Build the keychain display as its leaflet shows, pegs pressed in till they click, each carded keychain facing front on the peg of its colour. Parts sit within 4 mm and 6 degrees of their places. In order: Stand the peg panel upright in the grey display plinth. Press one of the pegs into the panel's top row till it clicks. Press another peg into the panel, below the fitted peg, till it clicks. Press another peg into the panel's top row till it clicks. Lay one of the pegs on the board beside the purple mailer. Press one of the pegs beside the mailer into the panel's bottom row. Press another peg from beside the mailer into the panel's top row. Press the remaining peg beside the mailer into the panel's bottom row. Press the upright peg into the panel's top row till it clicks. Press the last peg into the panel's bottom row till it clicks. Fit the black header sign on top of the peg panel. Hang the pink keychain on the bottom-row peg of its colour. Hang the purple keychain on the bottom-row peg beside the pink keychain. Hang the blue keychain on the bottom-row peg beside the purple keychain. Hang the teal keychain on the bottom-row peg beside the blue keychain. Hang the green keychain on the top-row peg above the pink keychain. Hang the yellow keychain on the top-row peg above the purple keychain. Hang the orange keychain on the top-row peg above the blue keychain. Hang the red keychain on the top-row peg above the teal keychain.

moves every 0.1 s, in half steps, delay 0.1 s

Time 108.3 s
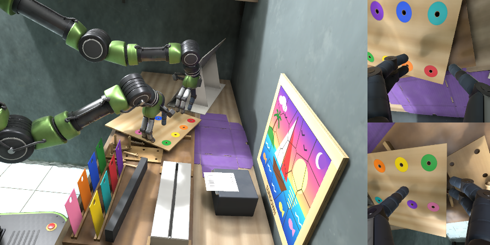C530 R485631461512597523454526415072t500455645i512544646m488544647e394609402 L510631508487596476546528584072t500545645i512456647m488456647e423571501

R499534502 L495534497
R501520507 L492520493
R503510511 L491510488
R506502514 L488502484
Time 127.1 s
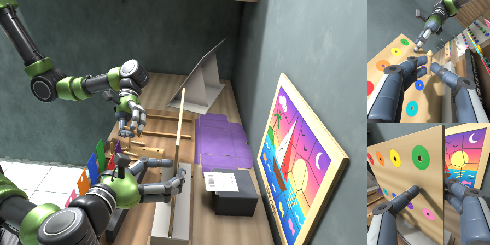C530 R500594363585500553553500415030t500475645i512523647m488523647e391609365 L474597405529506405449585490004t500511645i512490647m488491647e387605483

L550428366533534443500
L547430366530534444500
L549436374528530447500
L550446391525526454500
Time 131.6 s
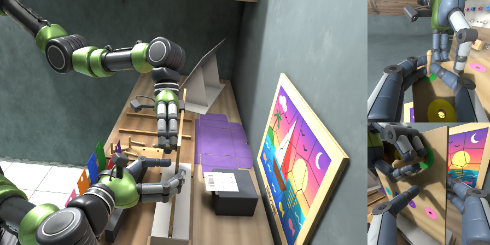C530 R499594363584500555555500416034t500475645i512527647m488527647e390609365 L497581368508526404505596526001t500510644i512491646m488492646e416566457

R502498501i500485495m500485495 L494496503
hold
hold
Ri500493498m500492498 Lt500477487i500520490
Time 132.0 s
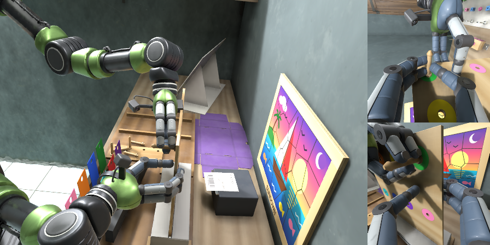C530 R501594363584500554554500416025t500475645i512517644m488518645e391609364 L496581368509526404505596526001t500510644i512491646m488492646e415568457

Ri500495499m500494498
Ri500496499m500495499
Ri500497500m500496499 Lt500483491i500515493m500515493
Ri500498500m500497500 L498496504t500494497i500505498m500505498
Ri500499500m500498500 L495496504t500501500i500499500m500499500
Ri500499500m500499500 L495494509t500502500i500498500m500498500
Ri500500501m500499500 L493494517t500503500i500497500m500497500
Ri500501500 L483494548495498504500t500503500i500496500m500496500
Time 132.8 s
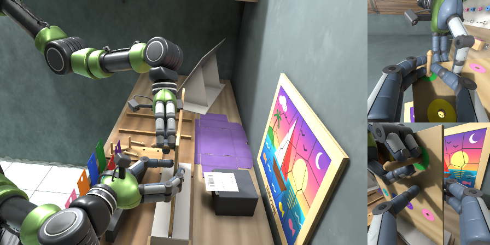C530 R500594363584500554554500416026t500475645i512519646m488519646e391609365 L496580368509526404505596526006t500512645i512489647m488490647e415568457

Ri500502500m500501500 L467498582492494511500t500505500i500495500m500493500
Ri500503500 L446518616481484526500i500496500m500495500
Ri500503501m500502500 L431542636470476538500t500503501
L422562644462468550500
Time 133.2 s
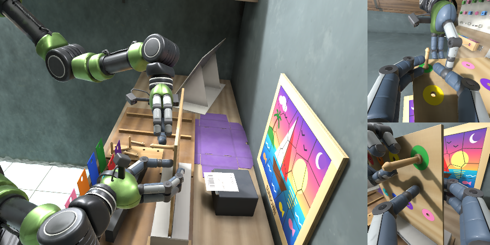C530 R500594363584500554554500416027t500475645i512520646m488520646e391609365 L493580378511523403499597523015t500517645i512485647m488484647e412577463

Rm500502501 L419570647458466557500i500499500
Ri500501500m500502501 L420574648456464560500
L422576649455462562500
L425578648455460562500
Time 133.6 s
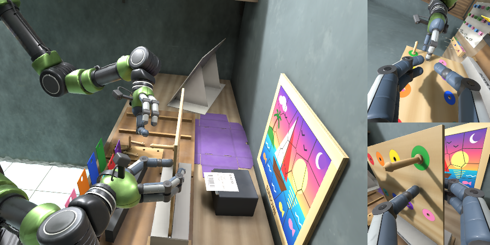C530 R500594363585500553553500415030t500475645i512522647m488522647e391609365 L481590401525508404469595500018t500518646i512483647m488483647e395599479

L427580647454460564500
L430582642454458564500
L433584637454458564500
L435586629456458565500
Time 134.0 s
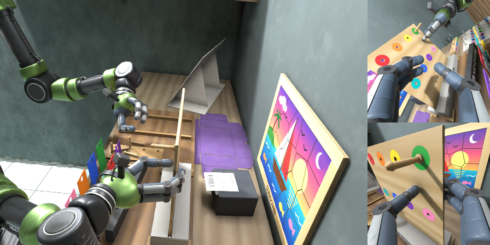C530 R500594363585500553553500415030t500475645i512523647m488523647e391609365 L471603424545498411443576469018t500518646i512483647m488483647e373613492

L438586623456458565500
L438588614458456566500
L441592605459458567500
L446600582460460565500
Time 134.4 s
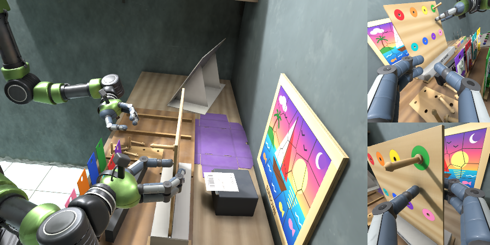C530 R500594363585500553553500415030t500475645i512523647m488523647e391609365 L462617444566499425432541440018t500518646i512483647m488483647e351618497

L458606557464464562500
L486592522474474545500
L515568492
L533544477494494511500
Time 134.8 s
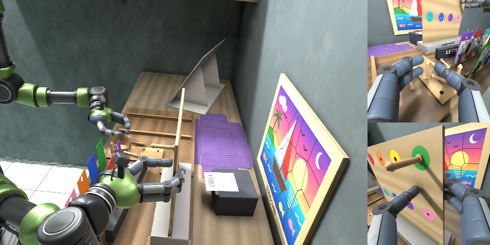C530 R500594363585500553553500415030t500475645i512523647m488523647e391609365 L455633456579510439438505421018t500518646i512483647m488483647e337618496

L534526475
L523512483
hold
hold
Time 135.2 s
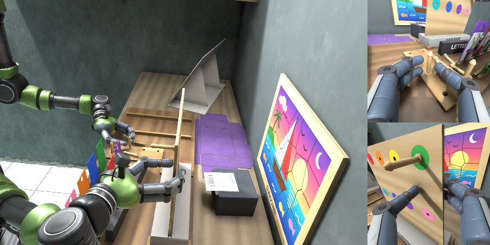C530 R500594363585501553553500415030t500475645i512523647m488523647e391609365 L460639452580512441440500420018t500518646i512483647m488483647e341618496

hold
hold
hold
hold
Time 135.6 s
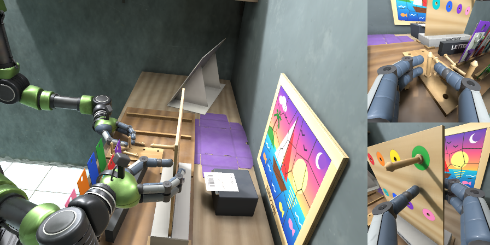C530 R500594363585500553553500415030t500475645i512523647m488523647e391609365 L461639452580512441440500420018t500518646i512483647m488483647e342618496

hold
L500500500t500495500i500505500m500505500
hold
L501500498t500495500i500505500m500505500
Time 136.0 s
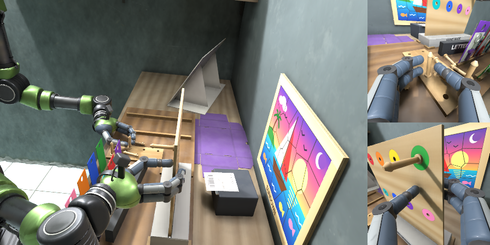C530 R500594363585500553553500415030t500475645i512523647m488523647e391609365 L461639452580512441440500420016t500517646i512484647m488484647e342618497

L500500500t500495500i500506500m500506500
Lt500495500i500505500m500505500
Lt500497500i500506500m500506500
Lt500497499i500502499m500502499
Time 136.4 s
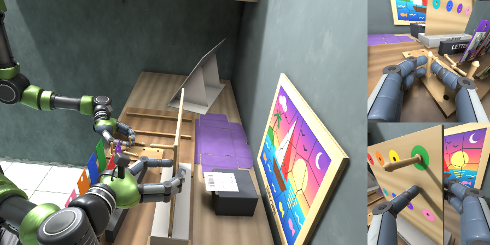C530 R500594363585500553553500415030t500475645i512523647m488523647e391609365 L461639451580512441440500420005t500512646i512489647m488489647e342618497

Lt500494497i500504498m500504498
L499492502t500492496i500505497m500505497
L500482500t500491496i500507497m500506497
L503456495503504495500t500492497
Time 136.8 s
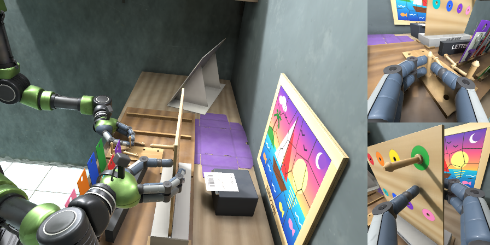C530 R500594363585500553553500415030t500475645i512523647m488523647e391609365 L461639451580512441440500420004t500511646i512490647m488490647e342618497

L506430485509510487500
L515402463519522474500
L524388438528530461500
L533386413535536453500
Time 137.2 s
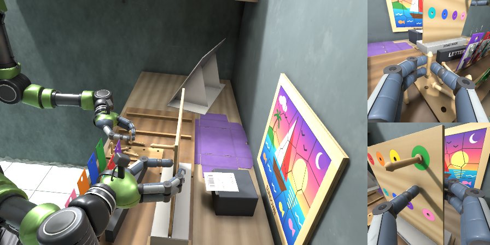C530 R500594363585500553553500415030t500475645i512523647m488523647e391609365 L462630449578511438437507423003t500511646i512490647m488490647e344618497

L534396395537538447500
L534408382538538446500
L533422375538538446500
L533440372538538446500
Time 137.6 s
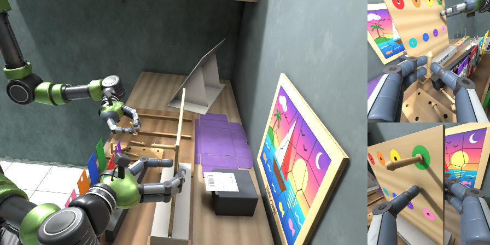C530 R500594363585500553553500415030t500475645i512523647m488523647e391609365 L468613434566504425429539441003t500511646i512490647m488490647e358617495

L533454372538538446500
L533470375537538447500
L535482376536538447500
L535494380536540447500
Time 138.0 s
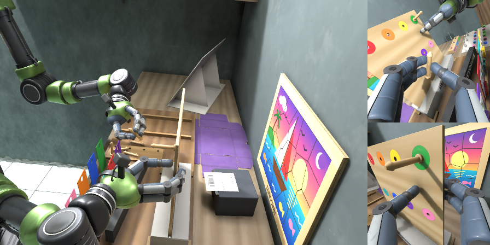C530 R500594363585500553553500415030t500475645i512523647m488523647e391609365 L473605413550504413436569466003t500511646i512490647m488490647e375612488

L536502383534540446500
L536508387534540446500
L536512390534540446500
L537514393534540446500
